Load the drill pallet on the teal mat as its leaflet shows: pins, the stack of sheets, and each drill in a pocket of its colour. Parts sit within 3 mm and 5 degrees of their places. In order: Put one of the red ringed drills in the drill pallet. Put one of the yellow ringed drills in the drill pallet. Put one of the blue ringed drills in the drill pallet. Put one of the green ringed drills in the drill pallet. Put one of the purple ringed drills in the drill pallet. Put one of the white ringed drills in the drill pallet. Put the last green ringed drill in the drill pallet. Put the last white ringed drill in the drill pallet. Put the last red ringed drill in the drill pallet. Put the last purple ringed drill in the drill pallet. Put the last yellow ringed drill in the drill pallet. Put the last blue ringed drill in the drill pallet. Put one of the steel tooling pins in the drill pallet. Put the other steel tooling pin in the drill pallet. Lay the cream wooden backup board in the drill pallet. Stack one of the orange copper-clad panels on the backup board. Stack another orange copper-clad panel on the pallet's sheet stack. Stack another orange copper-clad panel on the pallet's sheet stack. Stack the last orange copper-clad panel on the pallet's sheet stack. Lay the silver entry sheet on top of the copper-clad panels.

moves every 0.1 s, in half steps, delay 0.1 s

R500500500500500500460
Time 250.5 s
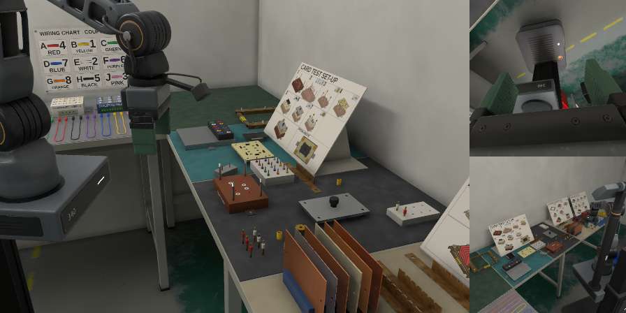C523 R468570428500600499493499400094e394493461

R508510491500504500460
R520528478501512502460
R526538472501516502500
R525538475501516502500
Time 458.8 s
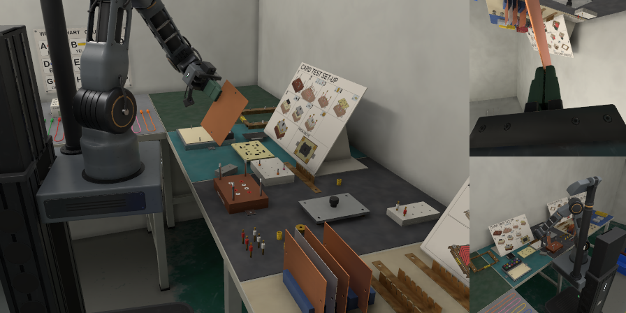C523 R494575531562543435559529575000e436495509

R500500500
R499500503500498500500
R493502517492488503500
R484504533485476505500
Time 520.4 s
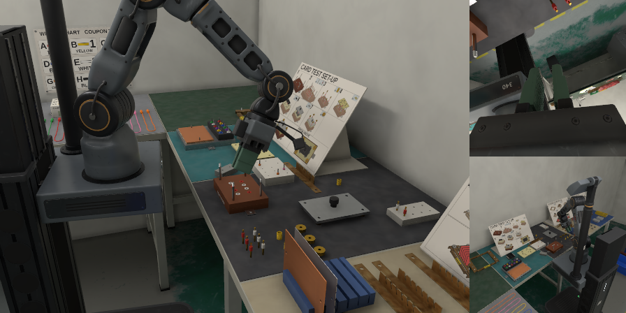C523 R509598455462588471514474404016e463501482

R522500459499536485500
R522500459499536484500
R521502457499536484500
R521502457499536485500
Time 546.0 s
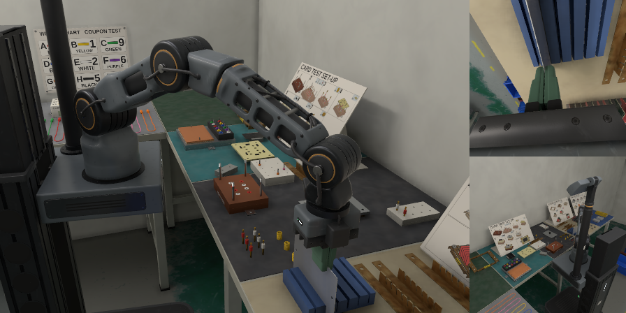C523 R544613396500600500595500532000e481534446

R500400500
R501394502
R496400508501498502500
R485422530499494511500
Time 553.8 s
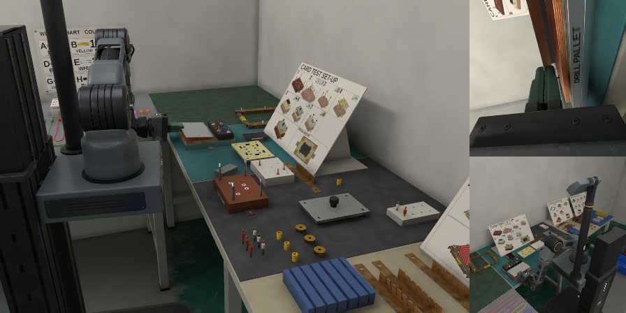C523 R455627611594511532489599497000e414543562

R499506498
R500508500
R500506500
hold
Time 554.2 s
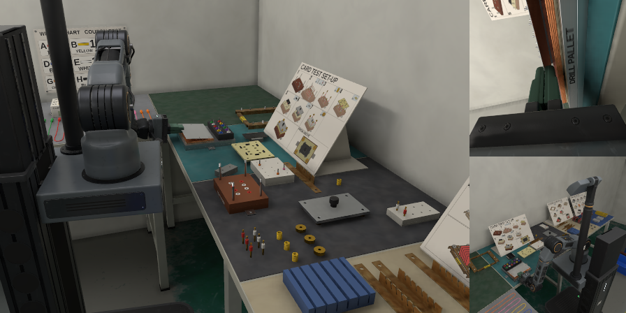C523 R455628611594511532489599497000e414545562

hold
R503500501
R504500501
R504500501
R503498501499500498510
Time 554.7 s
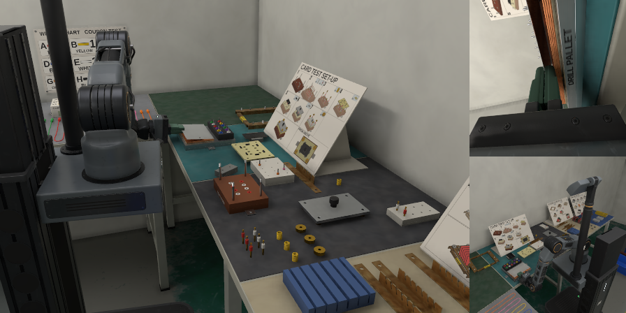C523 R455629612594511532489599497000e414545562

R503500501499500498507
R500500500500500500500
hold
hold
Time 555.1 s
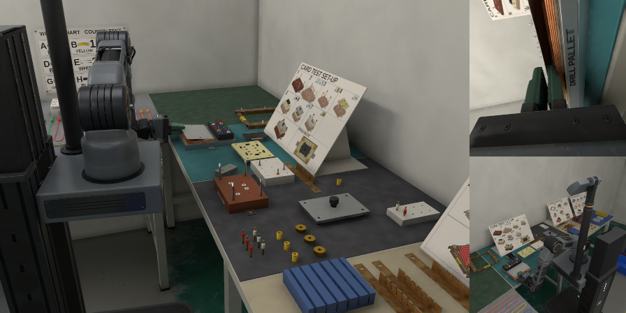C523 R456628612594510532490599497009e414545563

R497504499
R495498498
R490498495
R486498496
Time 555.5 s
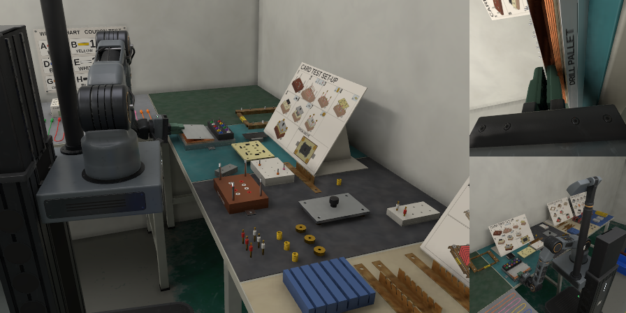C523 R455628611594511532490599496004e413545562

R485498494
R483496493
R476478491
R469454489500500500540
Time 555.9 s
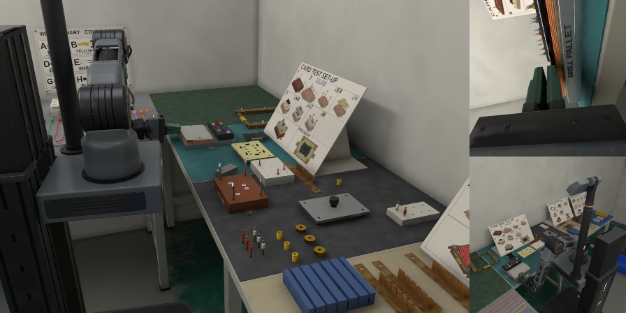C523 R452627610594511532490599496004e412544562

R469422489500500500540
R473402490500500500540
R473392490500502500540
R471398489500502500540
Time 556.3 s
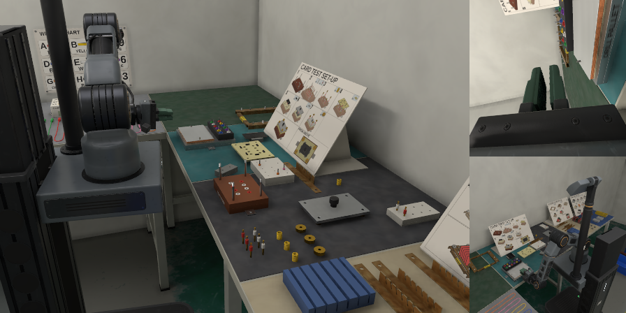C523 R445608608594511532490599496018e409528553

R476418491500500500540
R483444493500500500533
R492470496
hold
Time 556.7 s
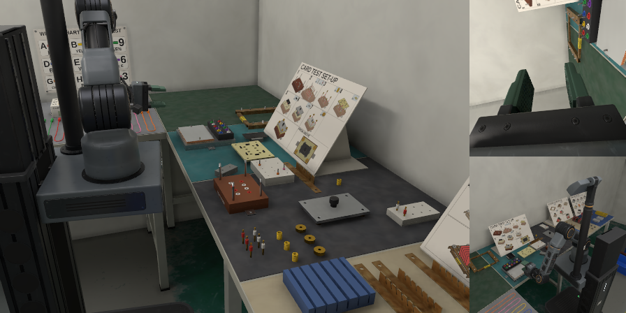C523 R441595606594511532489599496050e408520546

hold
hold
R500500500
hold
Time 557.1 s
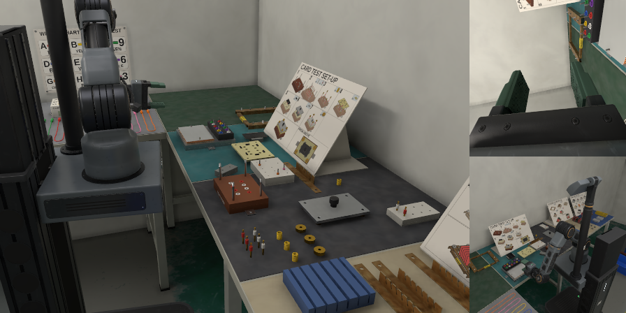C523 R441595607594511532490599496060e408519546

hold
hold
hold
hold
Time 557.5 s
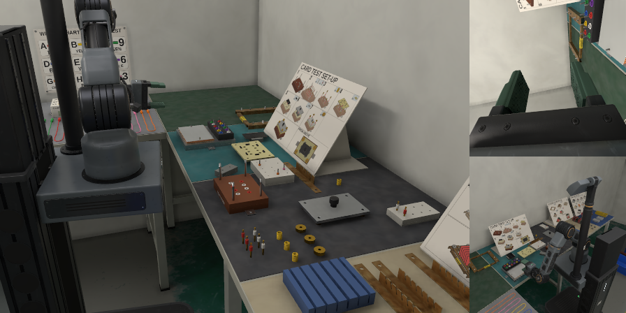C523 R441595607594511532490599496060e408519546

hold
hold
hold
hold
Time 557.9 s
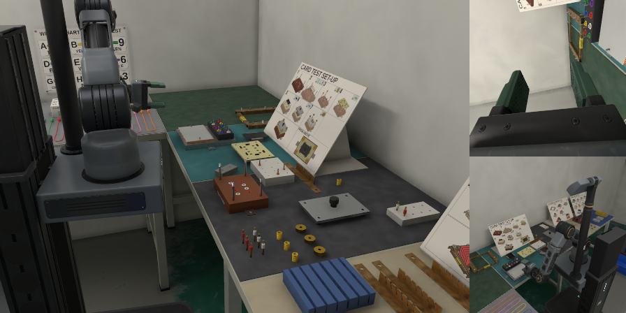C523 R441595607594511532490599496060e408519546

done
